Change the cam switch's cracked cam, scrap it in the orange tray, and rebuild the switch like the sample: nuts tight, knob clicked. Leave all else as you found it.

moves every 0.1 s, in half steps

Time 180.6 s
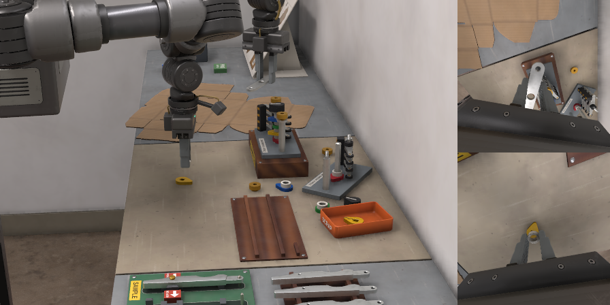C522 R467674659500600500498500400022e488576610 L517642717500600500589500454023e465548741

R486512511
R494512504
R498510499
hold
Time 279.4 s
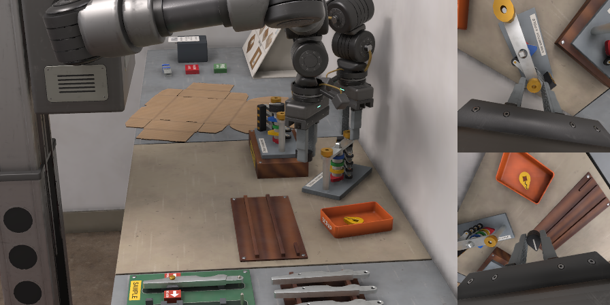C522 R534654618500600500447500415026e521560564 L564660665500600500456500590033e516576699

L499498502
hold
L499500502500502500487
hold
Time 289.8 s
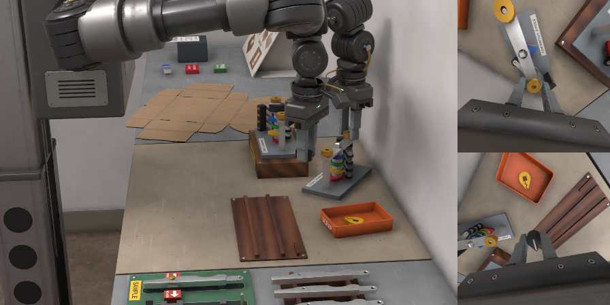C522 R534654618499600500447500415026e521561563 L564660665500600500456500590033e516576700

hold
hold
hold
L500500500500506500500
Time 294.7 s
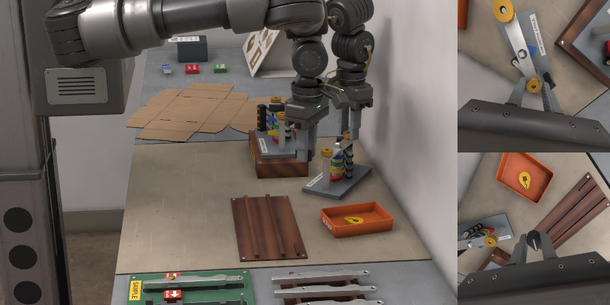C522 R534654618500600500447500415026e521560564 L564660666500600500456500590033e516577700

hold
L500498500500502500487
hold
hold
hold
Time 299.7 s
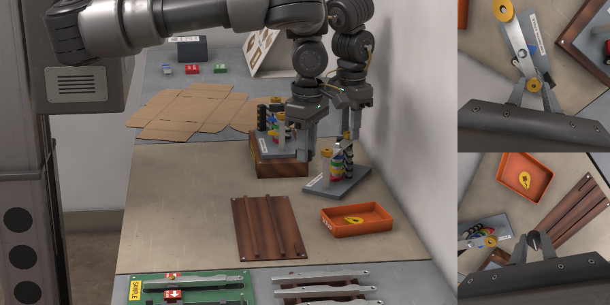C522 R534654618499600500447500415026e521560564 L564660666500600500456500590034e516577700

hold
L500500500500502500487
hold
hold
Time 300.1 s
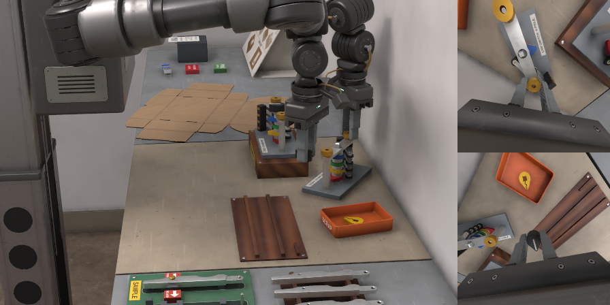C522 R534654618499600500447500415026e521560564 L564660666500600500456500590027e516577699

hold
L500500500500504500500
L500500500500526500500
L500500500500552500490e501484503
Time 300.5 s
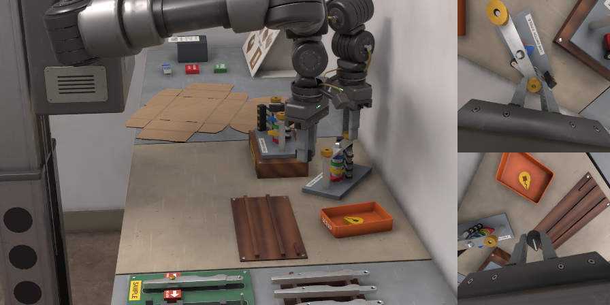C522 R534654618500600500447500415026e521560564 L564660666500600500468500595026e516577699

L500500500500580500500
L500500500500598500500
L500500500500604500500
L500500500500606500500
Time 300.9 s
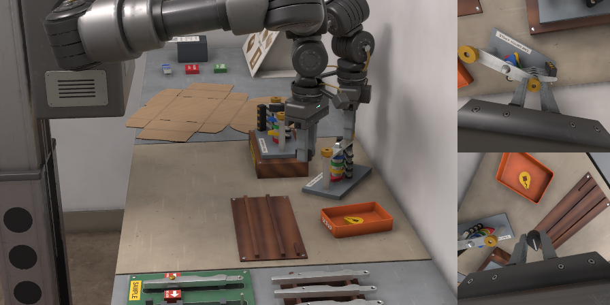C522 R534654618500600500447500415026e521560563 L564660666500600500538500593026e516572700

L500500500500606500500
L500500500500604500500e498472495
L500500500500606500500
L500500500500606500500
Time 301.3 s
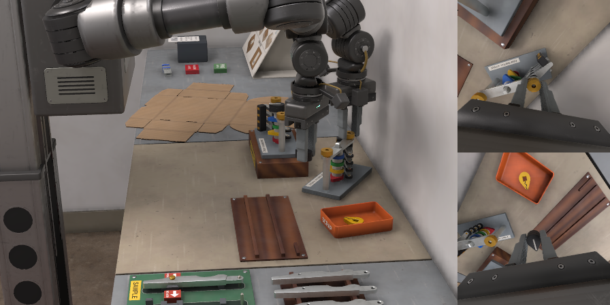C522 R534654618499600500447500415026e521560564 L564660665500600500592500539026e516567699

L500500500500606500500e498496499
L500500500500606500500e499504502
L500500500500606500500e502504501
L500500500500604500500
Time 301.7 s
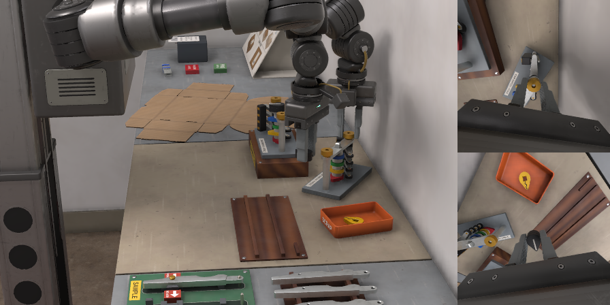C522 R534654618499600500447500415026e521560564 L564660665500600500593500463026e515567699

L500500500500590500500e501500498
L500500500500570500500
L500500500500538500500
L500500500500514500500
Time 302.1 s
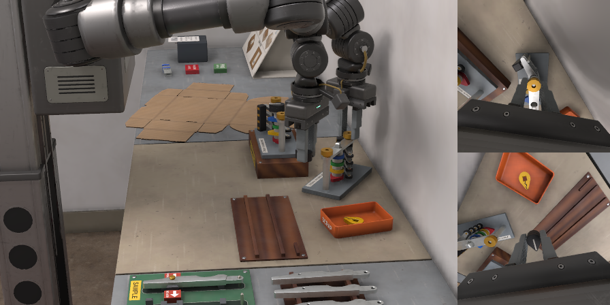C522 R534654618500600500447500415026e521560564 L564661665500600500570500428026e515566698

hold
hold
L500500500500500500510
L500500500500500500507
hold
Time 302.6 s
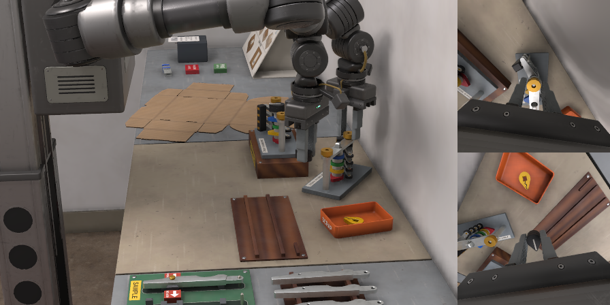C522 R534654618500600500447500415026e521560564 L564661665500600500569500428036e515566698

hold
L500500500500496500500
L500500500500474500500
L500500500500446500500
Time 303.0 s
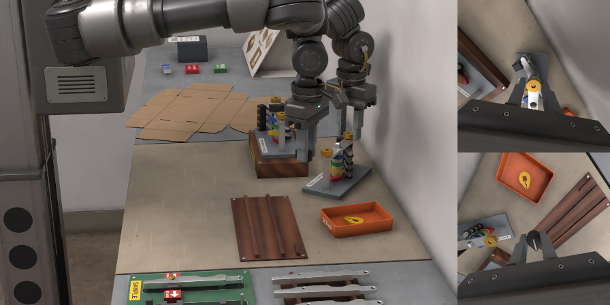C522 R534654618500600500447500415026e521560564 L564661665500600500575500433033e515566698

L499498502500420500500
L499498502500404500500
L497500501500396500500
L500500500500394500500
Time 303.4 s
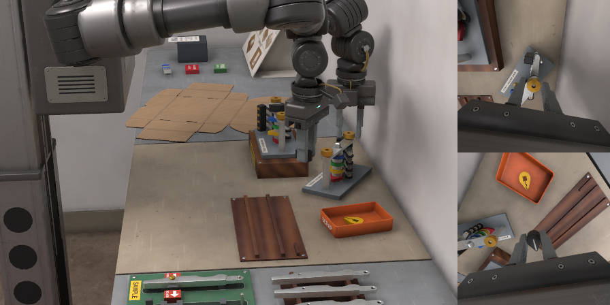C522 R534654618499600500447500415026e521560564 L564660666500600500600500494033e516571700

L500500500500394500500e499514497
L500500500500394500500e499500497
L500500500500394500500
L497502501499394502500e496504500
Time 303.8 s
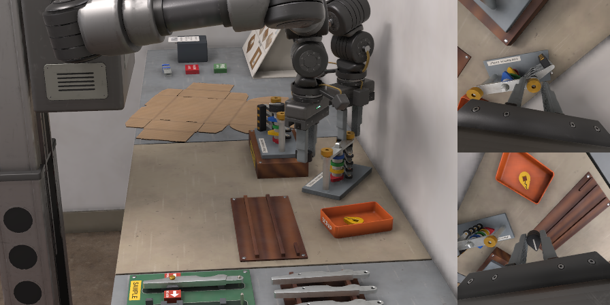C522 R534655618499600500447500415026e521560564 L564661665500600500575500566033e516574700

L500498500500394500500e500494500
L500498500500394500500
L500496500500394500500e500502500
L499502502500396500500
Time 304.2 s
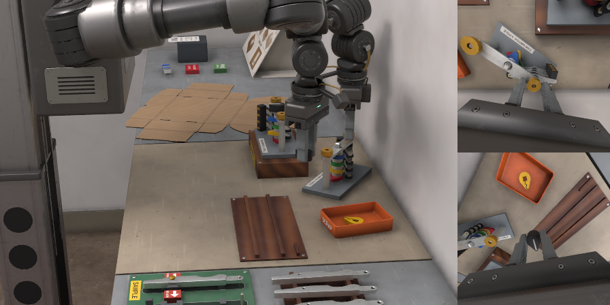C522 R534654618500600500447500415026e521560564 L564660666500600500507500600033e516574700

L500500500500410500500
L500500500500430500500
L498500499500462500500
L498500499500486500500
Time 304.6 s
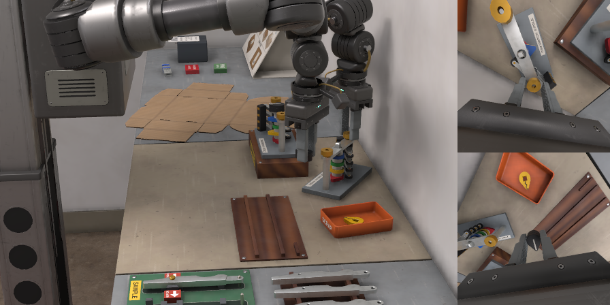C522 R534654618499600500447500415026e521560564 L564660665500600500457500590033e516576700

hold
L500500500
hold
L500500500500500500487
hold
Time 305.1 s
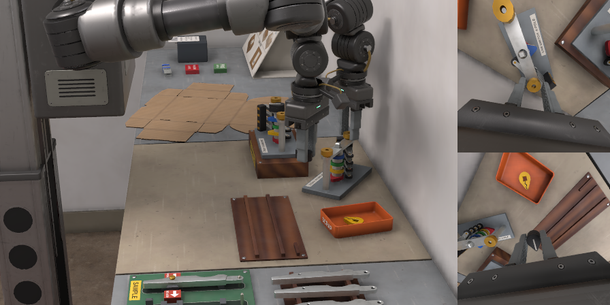C522 R534654618499600500447500415026e521560564 L564661665500600500456500590033e516576700

hold
hold
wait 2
L500498500500504500500
L500498500500526500490
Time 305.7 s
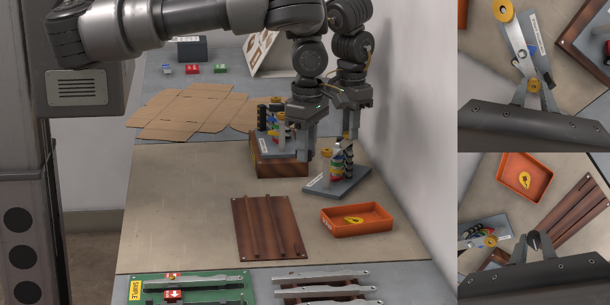C522 R534654618499600500447500415026e521560564 L564661666500600500457500590026e516576700

L500498500500554500500e499484502
Re501496503 L500500500500580500500
L500500500500598500500
L500500500500604500500
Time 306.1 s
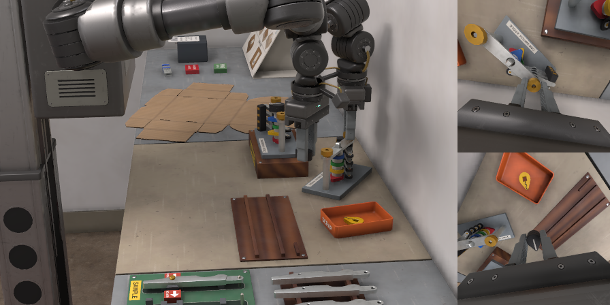C522 R534654618500600500447500415026e521560564 L564661666500600500510500600026e516572699

L500500500500606500500
L500500500500606500500
L500500500500606500500
L500500500500604500500
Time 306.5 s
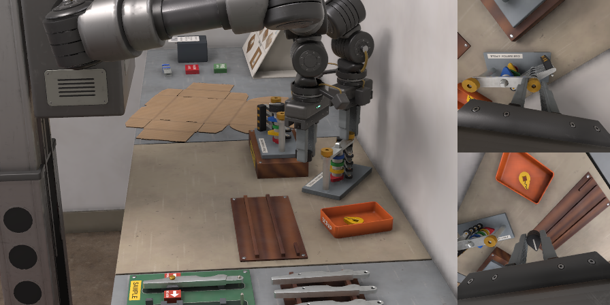C522 R534654618500600500447500415026e521560564 L564661666500600500577500564026e516568699

L500500500500606500500e499492497
L500500500500606500500
L500500500500606500500e501500498
L500500500500606500500e501504498
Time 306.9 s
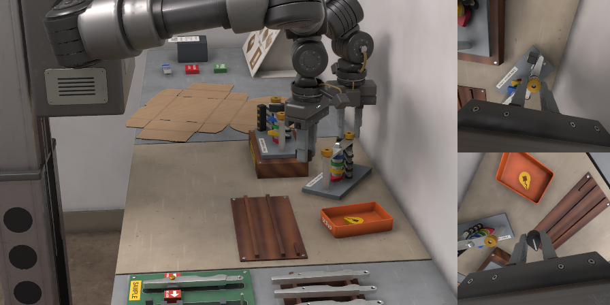C522 R534654618499600500447500415026e521560564 L564661666500600500600500491026e515566699

L500500500500604500500e501504498
L500500500502588501500
L500500500502568501500e498502499
L500498500500540500500
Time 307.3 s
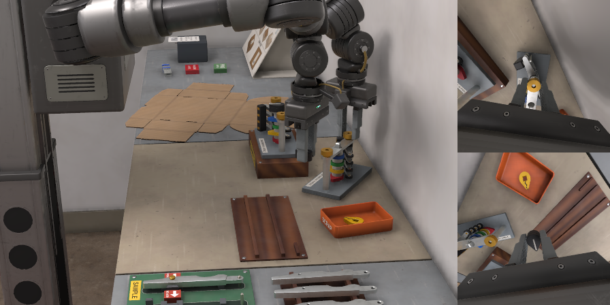C522 R534654618500600500447500415026e521560564 L564661666500600500574500433026e515566699

hold
hold
hold
hold
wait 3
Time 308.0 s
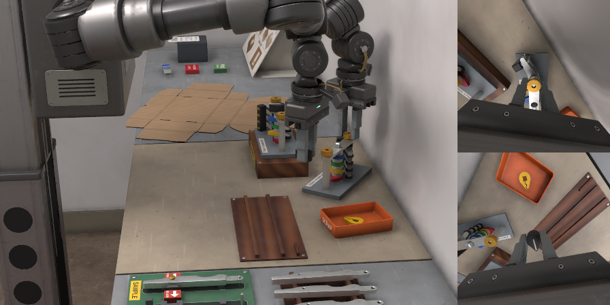C522 R534654618499600500447500415026e521560564 L564661666500600500570500428026e515567699

hold
L500496500502500501510
L500496500502500501508
hold
L498500499500500500500
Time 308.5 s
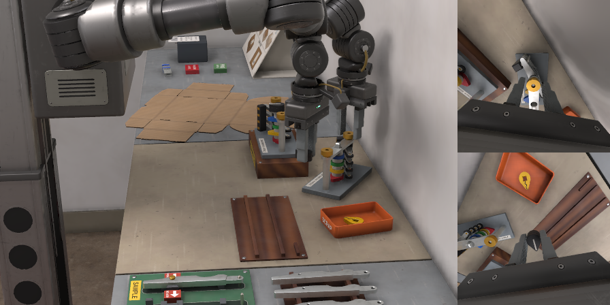C522 R534654618499600500447500415026e521560564 L564660665500600500570500428034e515566698

L498502499500486500500
L499500502500462500500
L499500502500434500500
L500500500500410500500
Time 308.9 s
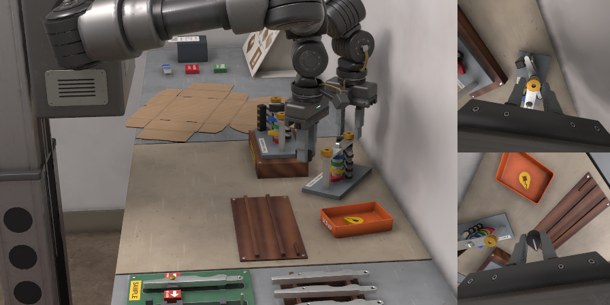C522 R534654618499600500447500415026e521560564 L564660666500600500586500449034e516568699

L500500500500398500500
L500500500500396500500
L500500500500394500500e501512503
L499500502500394500500e500500500
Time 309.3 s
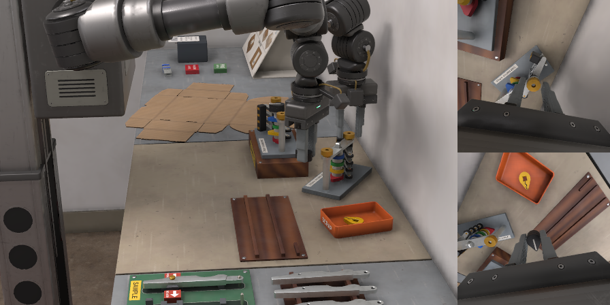C522 R534654618500600500447500415026e521560564 L564660665500600500597500523034e516573700

L498498499500394500500e500496500
L498500499500394500500e500500500
L498502499500394500500e500504500
L502496501500394500500e500496500
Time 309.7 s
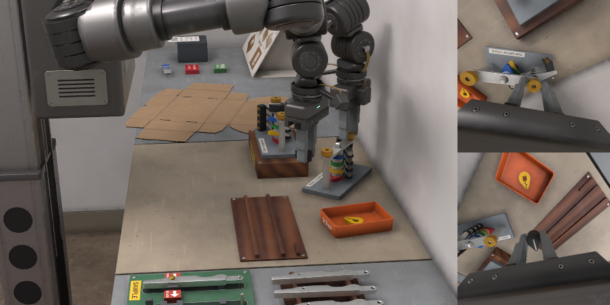C522 R534654618500600500447500415026e521560564 L564660665500600500553500585034e516573700

L500500500500392500500
L498500499500392500500
L499498502500402500500e501514503
L499502502500420500500
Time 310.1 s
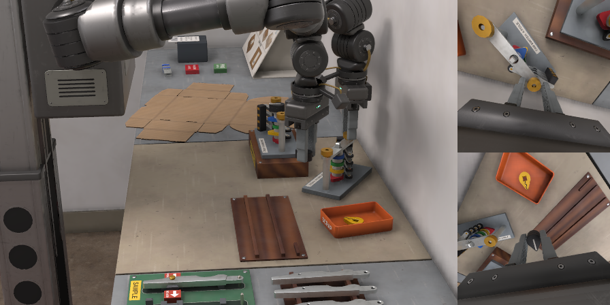C522 R534654618499600500447500415026e521560564 L564660665500600500479500598034e516575700

L500500500500446500500
L498502499500476500500
hold
hold
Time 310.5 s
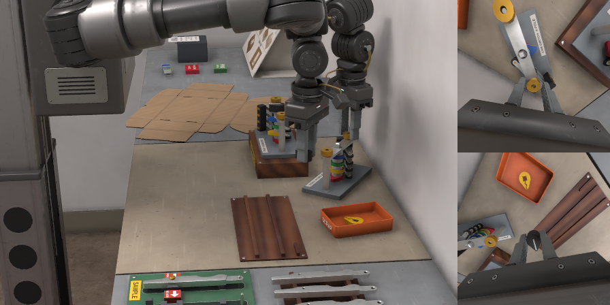C522 R534654618499600500447500415026e521560564 L564660666500600500456500590034e516577700

hold
L500498500500502500487
hold
L500500500500500500500
L500500500
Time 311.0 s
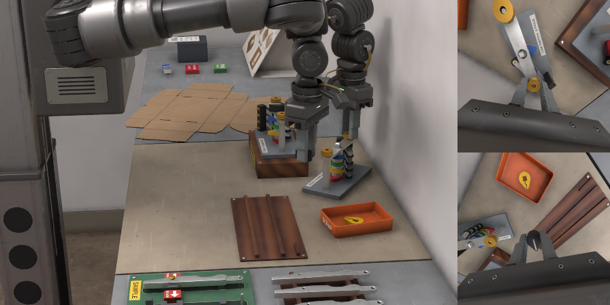C522 R534654618500600500447500415026e521560564 L564660666500600500456500590026e516576700

hold
hold
L500500500500514500500
L500500500500540500490
L500500500500566500500
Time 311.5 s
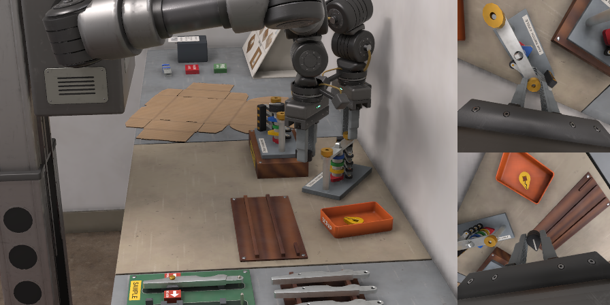C522 R534654618500600500447500415026e521560564 L564660666500600500474500597026e516576700

L500500500500588500500
L500500500500602500500e498474499
L500500500500606500500
L500500500500606500500
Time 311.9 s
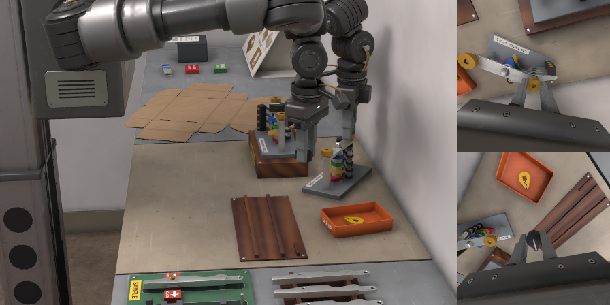C522 R534654618500600500447500415026e521560564 L564660666500600500546500589026e516571699

L500500500500606500500
L500500500500606500500
L500500500500606500500
L500500500500606500500e500488496
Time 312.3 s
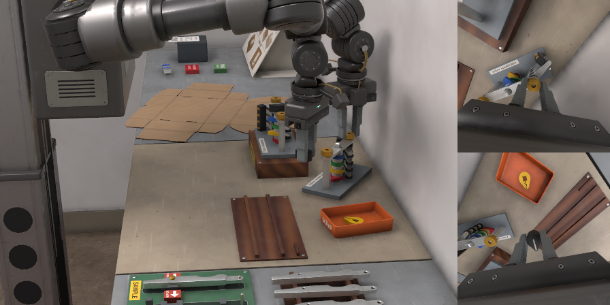C522 R534654618499600500447500415026e521560564 L564660666500600500596500530026e515567699

L500500500500606500500
L500500500500606500500e499498497
L500500500500608500500e500506500
L500500500500596500500
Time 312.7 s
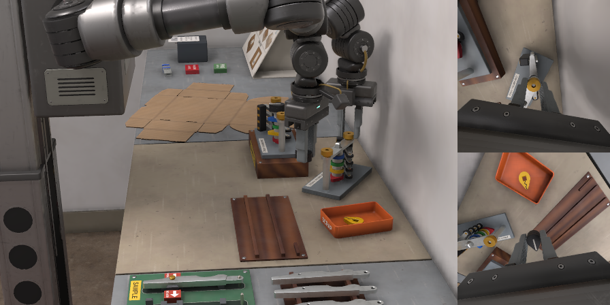C522 R534654618500600500447500415026e521560564 L564660666500600500589500454026e515566699

L500500500500580500500e501500498
L500500500500554500500
L500500500500526500500
hold
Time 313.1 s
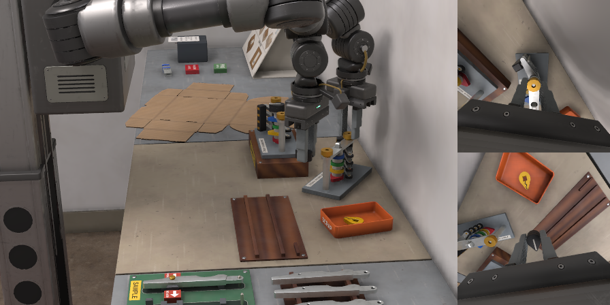C522 R534654618500600500447500415026e521559564 L564660666500600500569500428026e515566698

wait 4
L500502500
hold
hold
L500502500500500500510
L500502500500500500507
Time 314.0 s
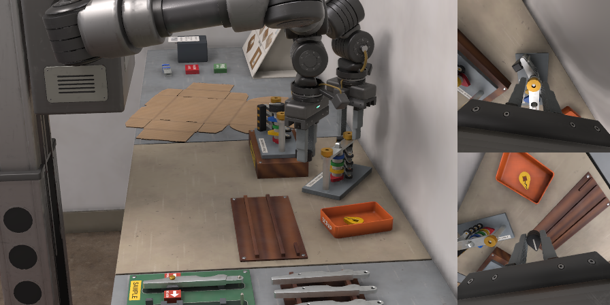C522 R534654618500600500447500415026e521559564 L564661666500600500569500428036e515566698

hold
hold
L498498499500486500500
L498498499500460500500
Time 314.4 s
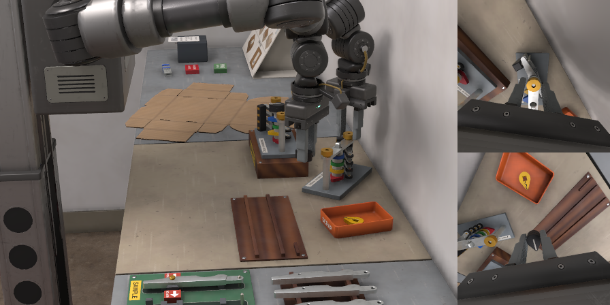C522 R534654618500600500447500415026e521559564 L564661665500600500575500434033e516566698

L500500500500432500500
L500500500500412500500
L499500502500398500500
L499498502500396500500
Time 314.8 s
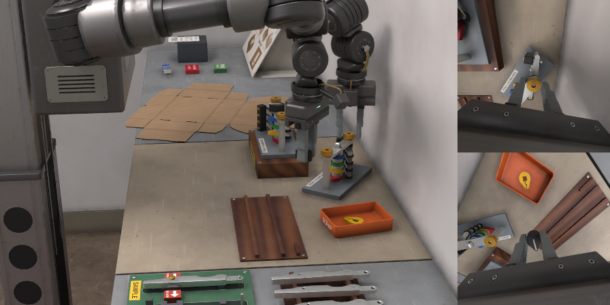C522 R534654618499600500447500415026e521559564 L564660666500600500600500494033e516571700

L500500500500394500500e500516500
L500500500500394500500e499506497
L498498499500394500500e499500497
Re502500501 L500498500500394500500e500498500
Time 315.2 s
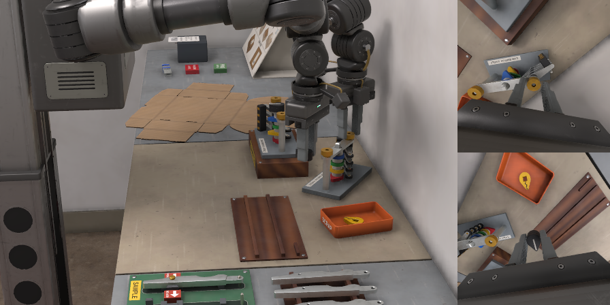C522 R534654618499600500447500415026e521559564 L564660666500600500575500566033e516572700

L499504502500394500500e500502500
L500500500500394500500e499504502
L501494498500394500500e500498500
L498500499499394502500
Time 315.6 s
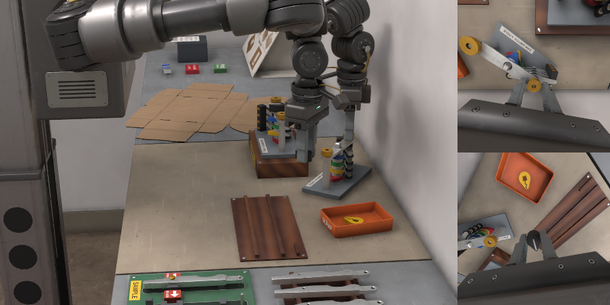C522 R534654618500600500447500415026e521561564 L564660665500600500507500600033e516573700

L500498500500404500500
L499502502500420500500e501512503
L499500502500446500500
L500498500500474500500
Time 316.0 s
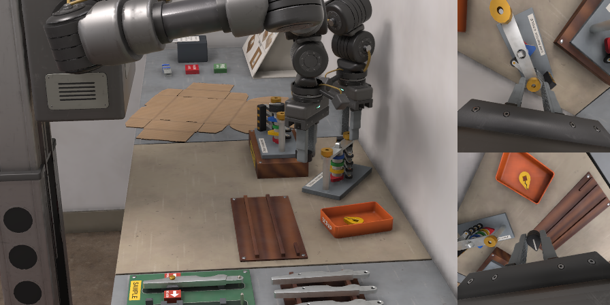C522 R534654618499600500447500415026e521561563 L564660666500600500457500590033e516576700

hold
hold
hold
L500502500500502500467
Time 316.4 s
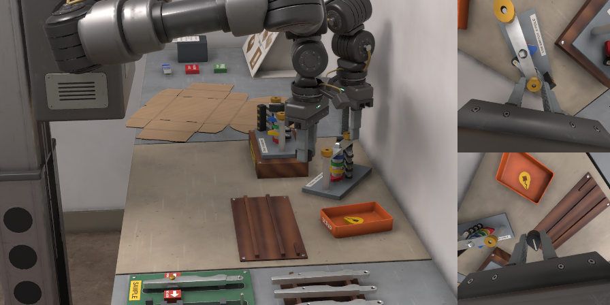C522 R534654618500600500447500415026e521561563 L564660665500600500456500590033e516576700

hold
hold
hold
hold
hold
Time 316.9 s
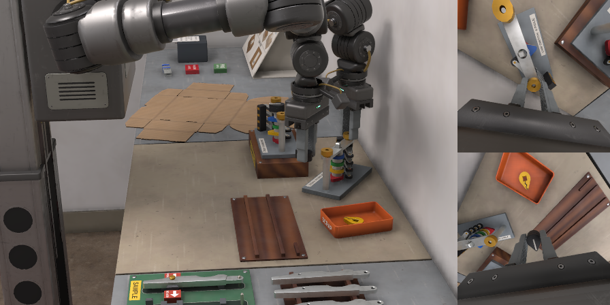C522 R534654618499600500447500415026e521561563 L564661666500600501456499590026e516576699

L500498500498508499500
L500498500498526499500
L500498500500544500500
L500498500500558500500
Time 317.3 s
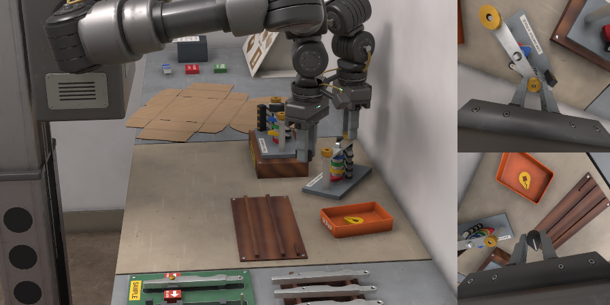C522 R534654618499600500447500415026e521561563 L564661666500600501478499598026e516575700

L500498500500560500500
L500498500500552500500
L500498500500540500500
L500498500500528500500
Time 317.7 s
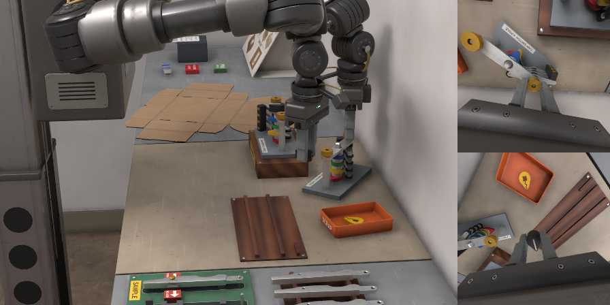C522 R534654618499600500447500415026e521561563 L564661666500600500513500599026e516573700

L500498500500522500500
L500498500500522500500
L500498500500522500500
L500498500500520500500
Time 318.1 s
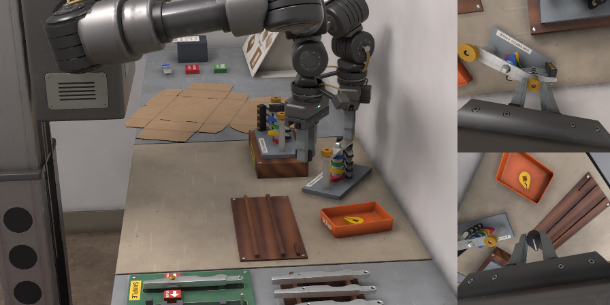C522 R534654618500600500447500415026e521561563 L564661666500600500528500596026e516572699

L500498500500520500500
L500498500500520500500e500488500
L500498500500520500500
L500498500500520500500
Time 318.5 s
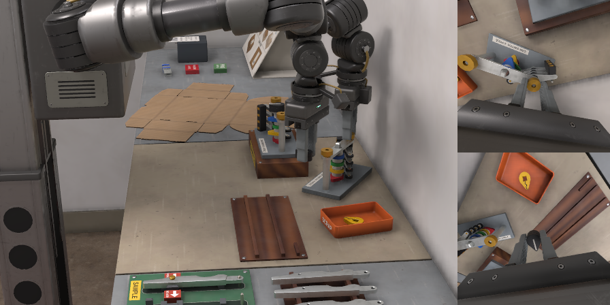C522 R534654618499600500447500415026e521560564 L564661666500600500542500591026e516571699

L500498500500520500500
L500498500500522500500
L500498500500530500500
L500498500500546500500
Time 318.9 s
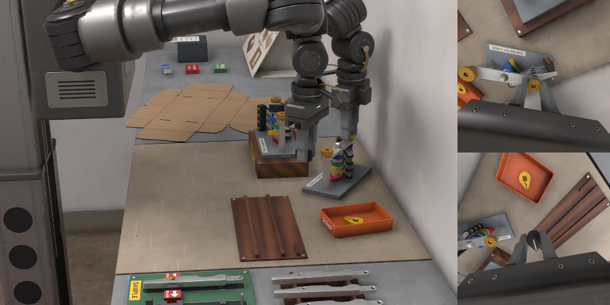C522 R534654618499600500447500415026e521560564 L564661665500600500559500581026e516570699

L500498500500558500500
L500498500500562500500
L500498500500552500500
L500498500500536500500
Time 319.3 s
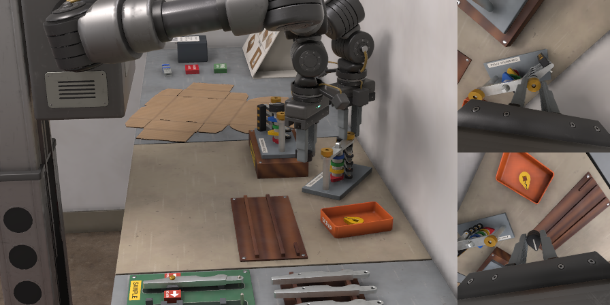C522 R534654618500600500447500415026e521560564 L564661665500600500586500551026e515568699

L500498500500526500500
L500498500500520500500
L500498500500520500500
L500498500500520500500
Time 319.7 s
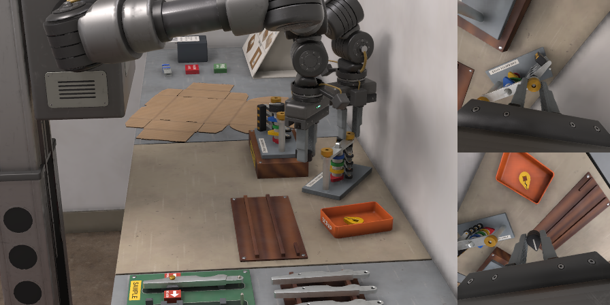C522 R534654618499600500447500415026e521560564 L564661665500600500593500538026e515567699

L500498500500522500500
L500498500500522500500e500506500
L500498500500522500500
L500500500500494500500e499496497
